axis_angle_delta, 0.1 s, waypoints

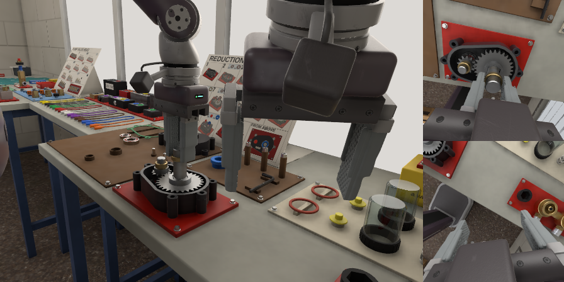R 308 -431 1057, 23 19 -95, 65 -76 0, 94. L 396 -154 985, -1 0 -100, 1 -100 0, 32. Base. Camera 82 -561 1168, 66 69 -30, 73 -69 3

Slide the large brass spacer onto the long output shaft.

right position: 0.0 0.0 0.0; rotation: 0.70 0.60 0.39 0.3
left position: 0.1 -0.1 -0.5; rotation: -0.69 -0.72 0.08 0.1; gripper: 0.0
base: 0.0 0.0 0.0
